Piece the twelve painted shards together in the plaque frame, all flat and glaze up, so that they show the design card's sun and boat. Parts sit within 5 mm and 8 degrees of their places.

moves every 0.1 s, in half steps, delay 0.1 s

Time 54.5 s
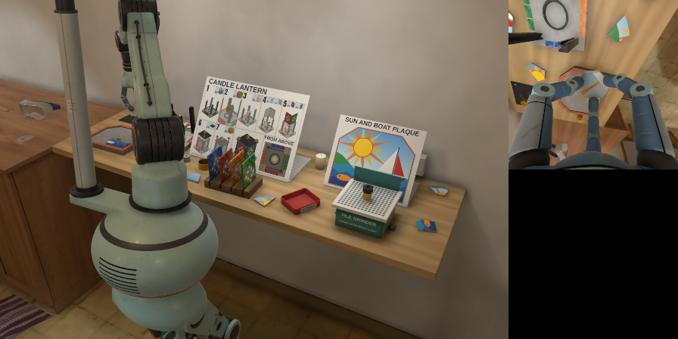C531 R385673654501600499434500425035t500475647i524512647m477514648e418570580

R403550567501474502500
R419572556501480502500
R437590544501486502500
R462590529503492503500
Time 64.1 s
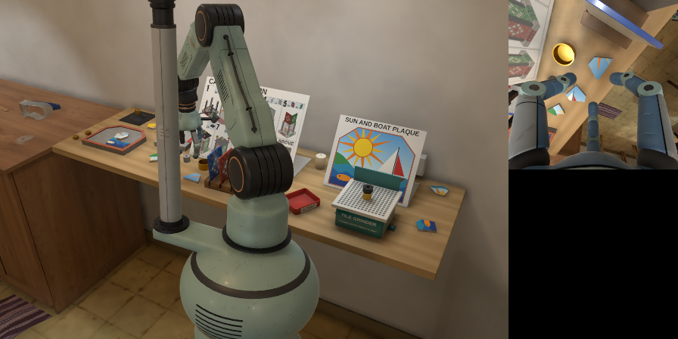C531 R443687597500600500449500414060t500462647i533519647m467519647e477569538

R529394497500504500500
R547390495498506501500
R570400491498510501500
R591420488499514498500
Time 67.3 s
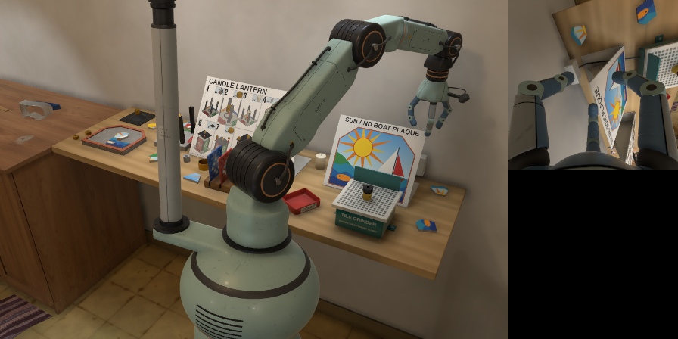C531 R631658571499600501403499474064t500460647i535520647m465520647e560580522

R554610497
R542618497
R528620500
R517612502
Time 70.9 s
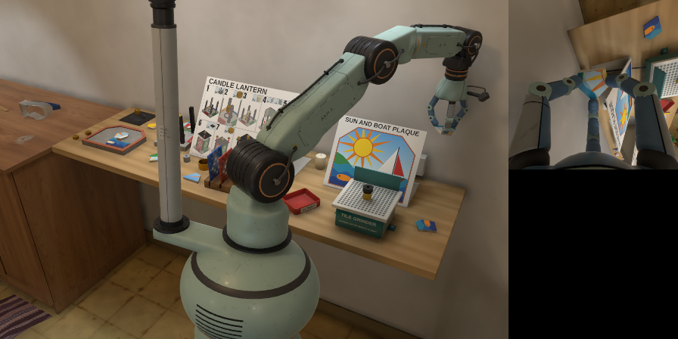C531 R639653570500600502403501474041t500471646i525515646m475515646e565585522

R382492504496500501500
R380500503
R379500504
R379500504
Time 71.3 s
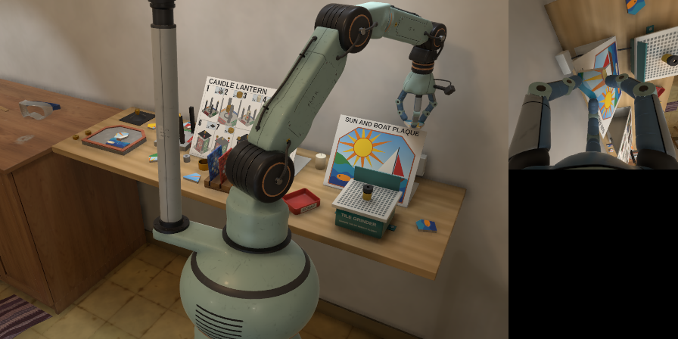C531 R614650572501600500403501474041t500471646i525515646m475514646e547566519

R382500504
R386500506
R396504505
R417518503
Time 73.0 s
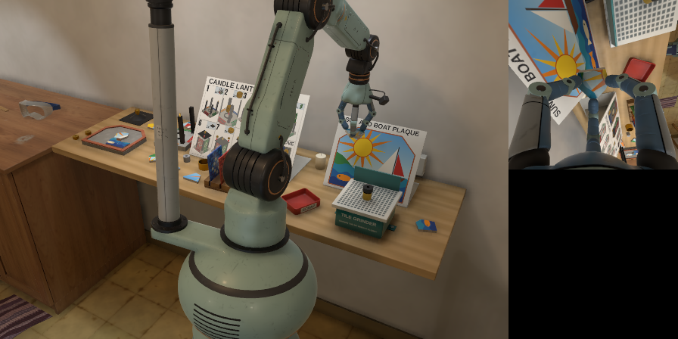C531 R573658575500600500403500474041t500471646i525515646m475514646e525554514

B501512499
B501513499
B501515500
B502517500
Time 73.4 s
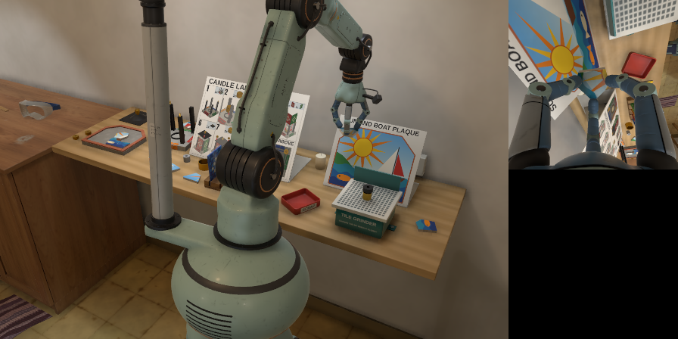C531 R569658577500600500403500474041t500471646i525515646m475514646e521554516

B502519499
B502521499
B502522499
B502524499
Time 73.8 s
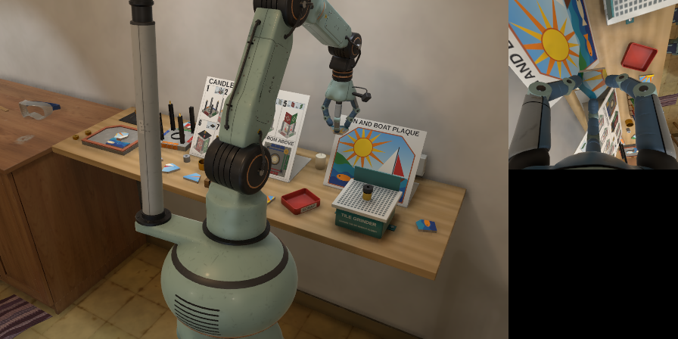C531 R561658581500600500403500474041t500471646i525515646m475514646e514554520

B502526499
B502527499
B503528499
B503530499
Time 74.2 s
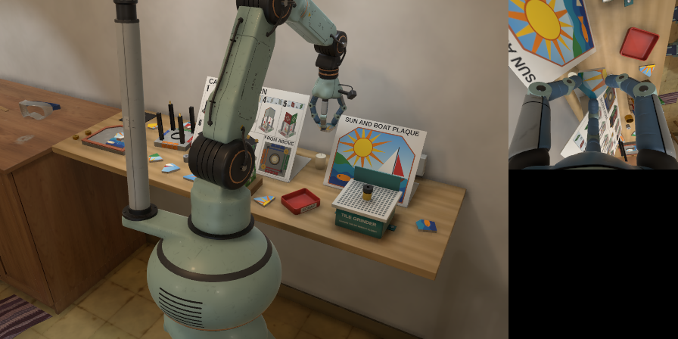C531 R552658587500600500403500475041t500471646i525515646m475514646e505554526

B503531499
B503532498
B503533498
B503535499
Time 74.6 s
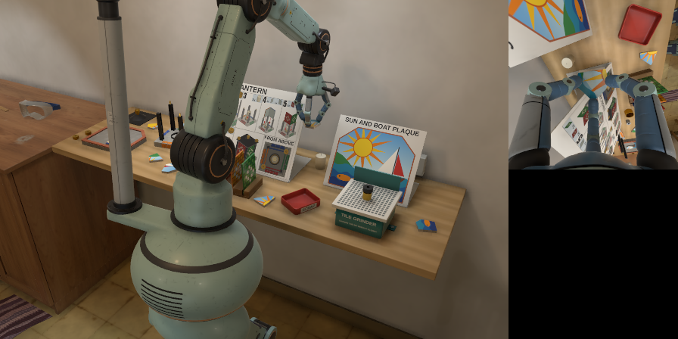C531 R540658593500600500403500475041t500471646i525515646m475514646e493554532

B503536499
B503537498
B503538498
B503538499
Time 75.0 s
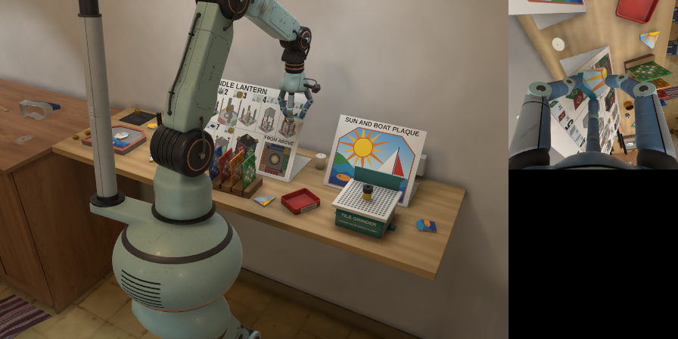C531 R527658601500600500403500476041t500471646i525515646m475514646e480554540

B504538499
B504539498
B504540498
B503541498
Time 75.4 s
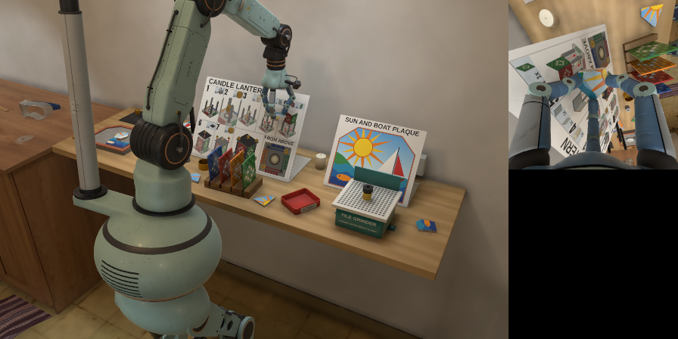C531 R513658609500600500403500476041t500471646i525515646m475514646e465554549

B503541498
B504540499
B504541499
B504541498
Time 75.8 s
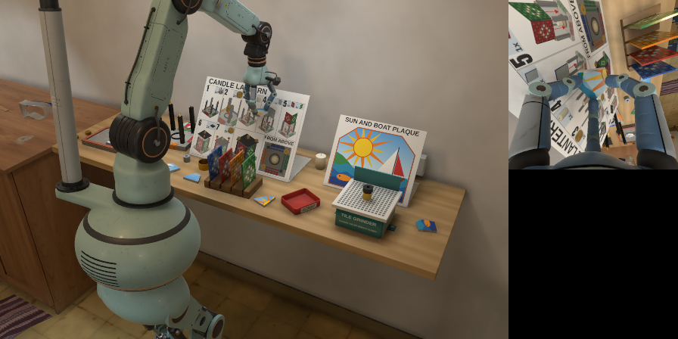C531 R498658618500600500403500476041t500471646i525515646m475514646e450554557

B504540498
B503540498
B503540499
B504540499
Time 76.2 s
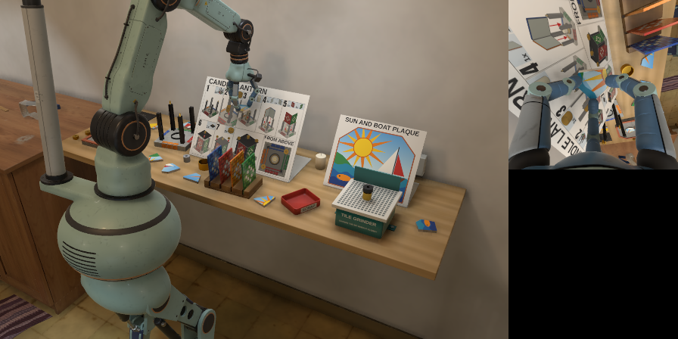C531 R483658627500600500403500477041t500471646i525515646m475514646e435554567

B504539498
B504539498
B503538498
B503537499
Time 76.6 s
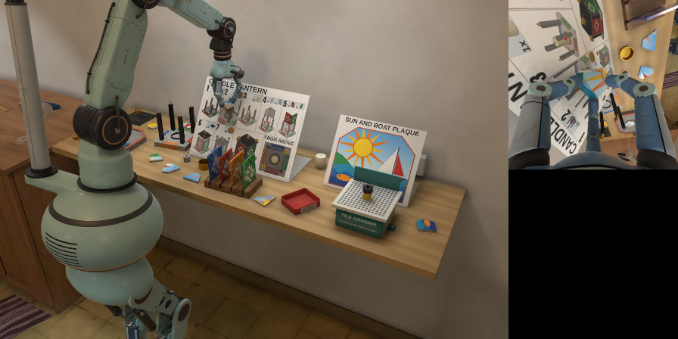C531 R469658636500600500403500478041t500471646i525515646m475514646e420554576

B503536499
B503536499
B503535498
B503533498
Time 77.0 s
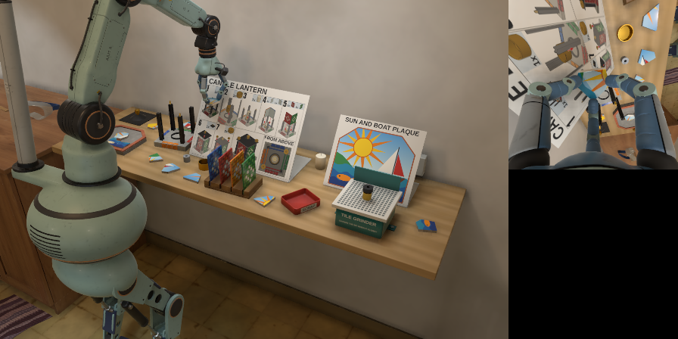C531 R455658643500600500402500478041t500471646i525515646m475514646e407554584

B503532499
B503531499
B503530499
B503528499
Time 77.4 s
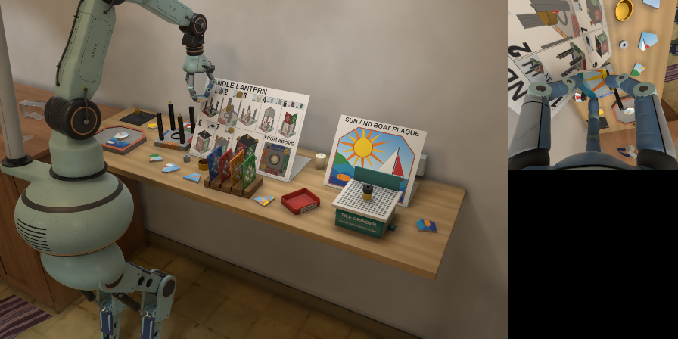C531 R444658650500600500402500478041t500471646i525515646m475514646e395554591

B502527499
B502526499
B502524499
B502522499
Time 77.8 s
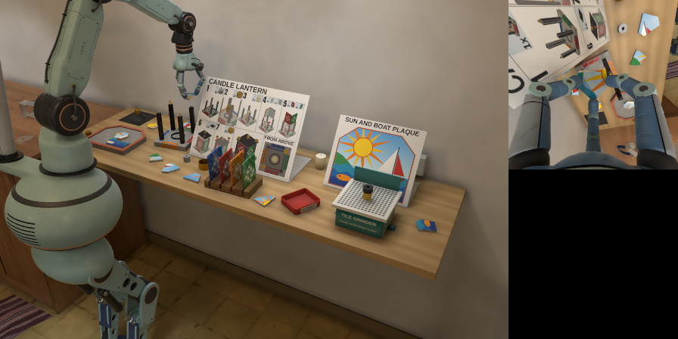C531 R434658656500600500402500479041t500471646i525515646m475514646e385554597

B502521499
B502519499
B502517499
B501515499
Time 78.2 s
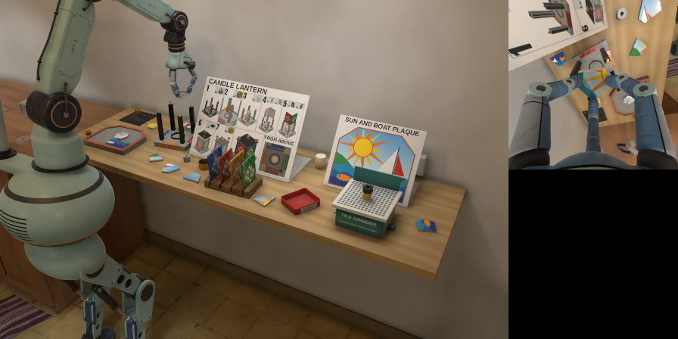C531 R427658661500600500402500479041t500471646i525515646m475514646e377554602

B501513499
B501512500
B501510500
B501508500
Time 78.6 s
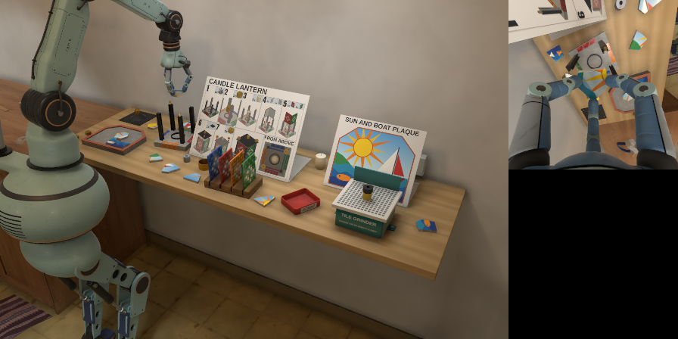C531 R422658664500600500402500479041t500471646i525515646m475514646e372554605

B500506500
hold
B500501500
hold
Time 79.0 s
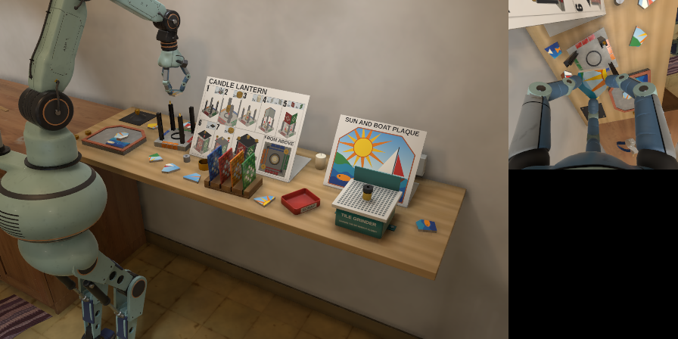C531 R420658665500600500402500479041t500471646i525515646m475514646e370554607

hold
hold
hold
R482506500
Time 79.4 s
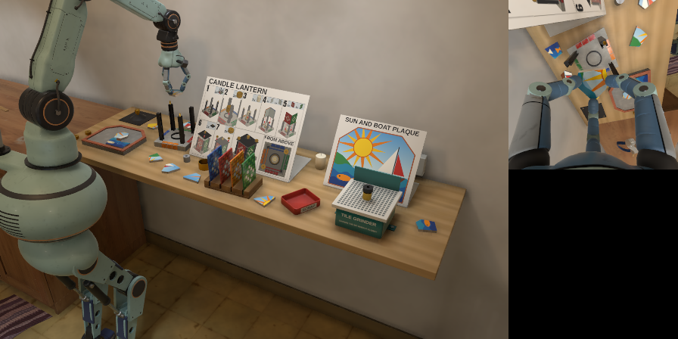C531 R421658665500600500402500479041t500471646i525515646m475514646e370554607

R460514502500506500500
R439522504500528500500
R426528504500554500500
R426528504500576500500
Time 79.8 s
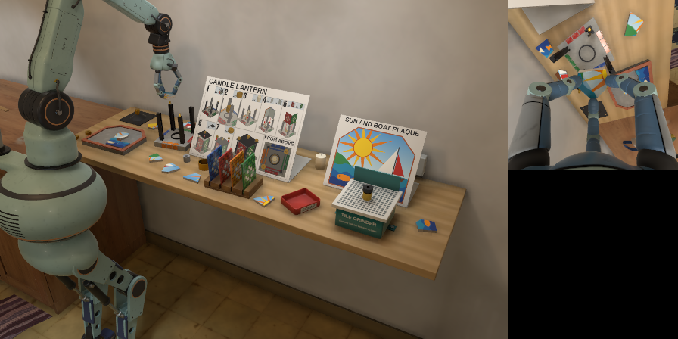C531 R411662665500600500400500493041t500471646i525515646m475514646e367552606

R433524503501590502500
R436524504501596502500
R436526504501598502500
R439526504500596503500
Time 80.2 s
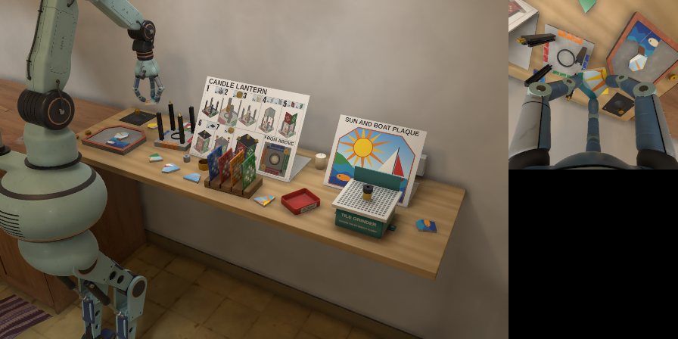C531 R396668667501600500418500557041t500471646i525515646m475514646e362551606

R440526503500594503500
R437528502500598500500
R439528504500596500500
R439530504501596502500
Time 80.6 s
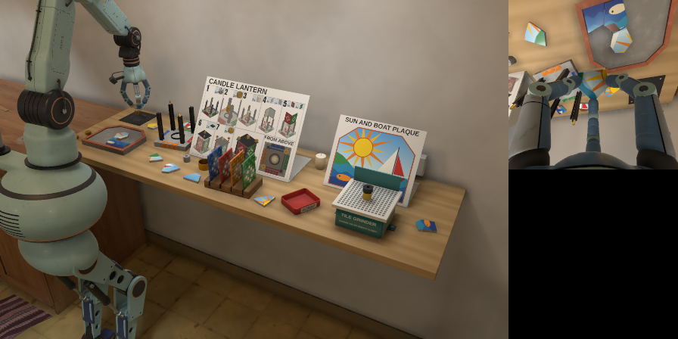C531 R382674667501600500476500597041t500471646i525515646m475514646e358551607

R440532503501598502500
R442532501501596502500
R442534501500596503500
R441536504500598503500
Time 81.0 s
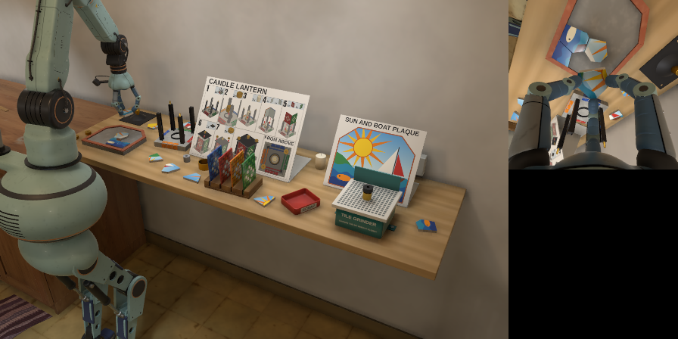C531 R369681668501600500546500589041t500471646i525515646m475514646e355552611

R444538505501598502500
R446544503501596502500
R447550502501590502500
R454556501500570500500
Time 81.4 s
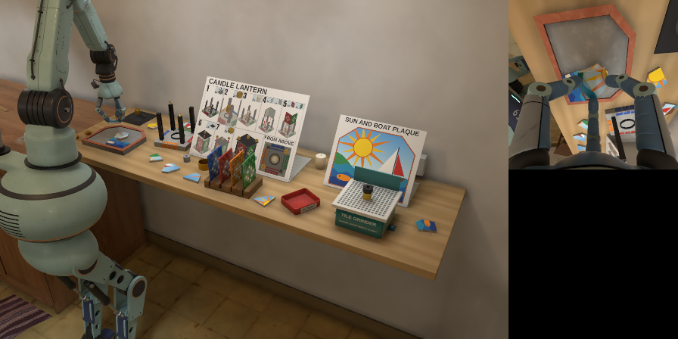C531 R357690669500600500593500536041t500471646i525515646m475514646e352555617

R461558503500548500500
R476548502501524502500
R490532500
R497518500
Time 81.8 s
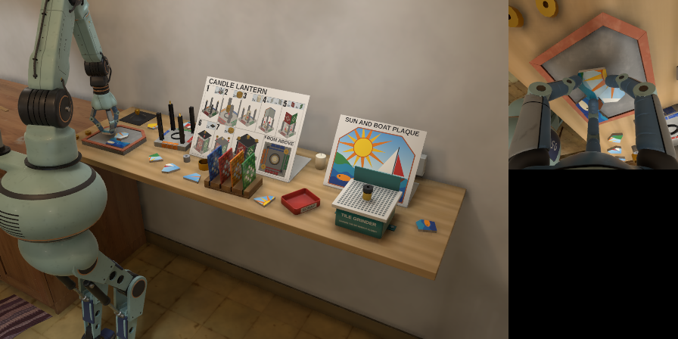C531 R350701670500600500600500507041t500471646i525515646m475514646e350561627

hold
R500500500
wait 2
R502502499
R500504497
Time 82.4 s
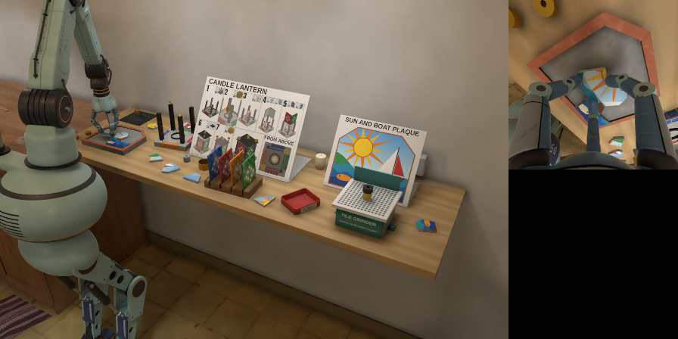C531 R350702670500600500600500507041t500471646i525515646m475514646e350562628

R500506497
R502506499
hold
R502502499
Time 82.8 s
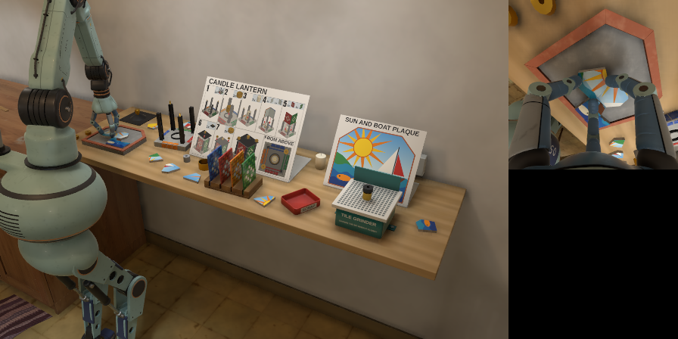C531 R350704669500600500600500507041t500471646i525515646m475514646e350563629

R502504499
R500506500
R502504499
R503502497
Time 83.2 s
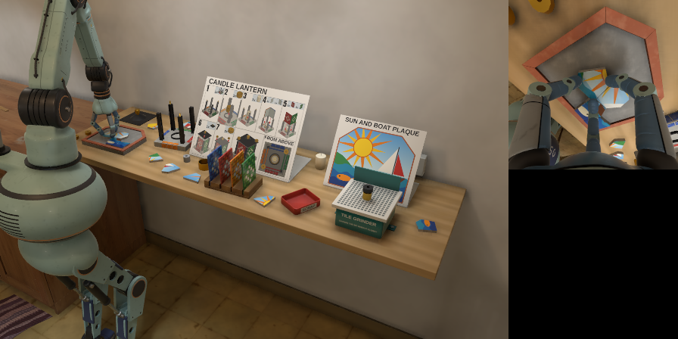C531 R350705669500600500600500507041t500471646i525515646m475514646e350563630

hold
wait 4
Rt500505498i492495497m507496497
Rt500500499i498499499m501499499
Rt500494500i504503500m495503500
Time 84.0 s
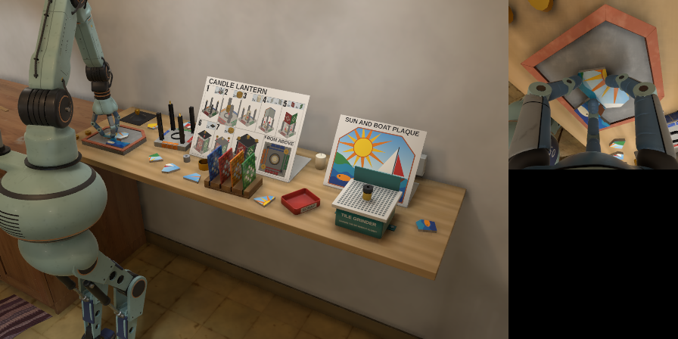C531 R350705669500600500600500507041t500471646i525514646m475514646e351563630

Rt500492500i506504500m493504500
Ri507504501m493504501
Ri504502500m494504501
Rm495503501
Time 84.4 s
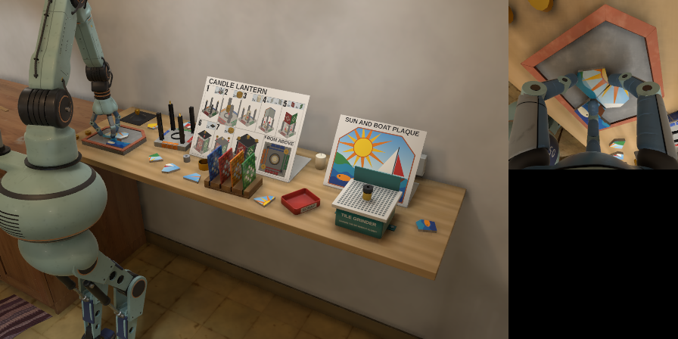C531 R350705669500600500600500507053t500464646i530517647m471517646e351563630

Rm495503501
R500500500m496502501
R500498500
R504490502
R511474507m500499500
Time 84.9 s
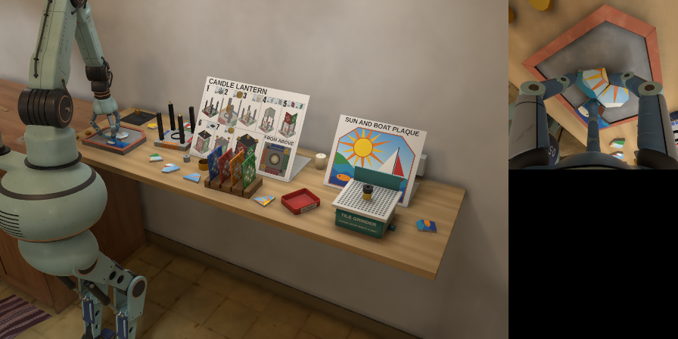C531 R350704669500600500600500507059t500463646i532518646m466520647e350563629

R530466524500494500500m502499500
R557468547500480500500
R580476566500466500500
R595488577499456498500
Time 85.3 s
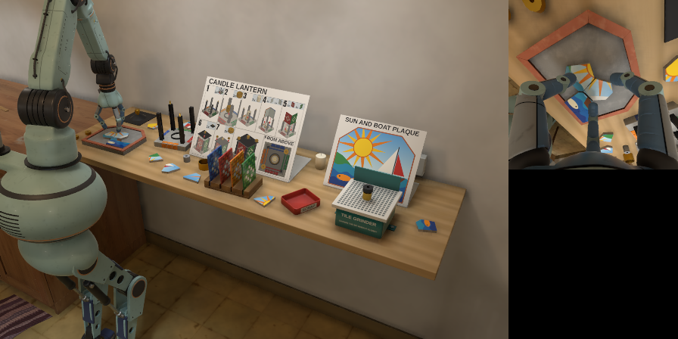C531 R357698674500600500599500514058t500463646i532518646m467519647e353562627

R597500581499452498500
R592510577502452499500
R580524566502458499500
R563538552502470499500
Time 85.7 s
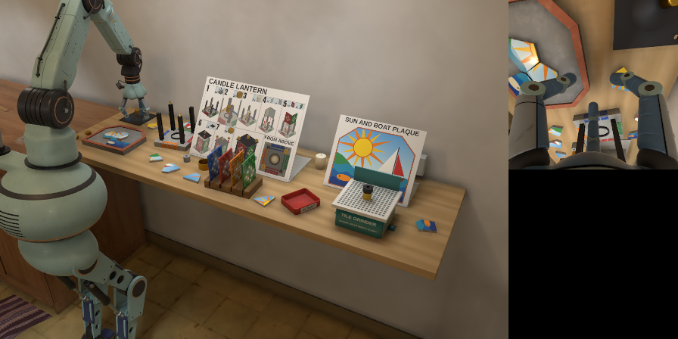C531 R378698691499600500588501547058t500463646i532518646m468519647e362570634

R541542534502482499500
R520538518
R507526505
R503512500
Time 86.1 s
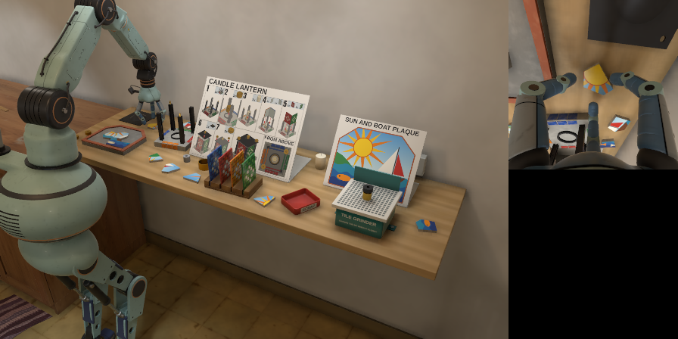C531 R388706698499600500580501559058t500463646i532518646m468519647e368580641

hold
hold
hold
hold
R498510501t500511500i490494500m511494499
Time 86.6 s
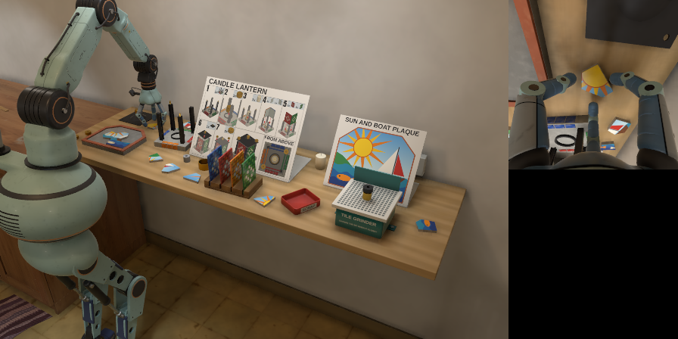C531 R388707698500600500581500559058t500463646i532518646m468519647e368580642

R497520503
R497516503500502500500t500511500i490494500m511493500
Rt500511500i490494500m510494500
Rt500501499i498499499m502499499
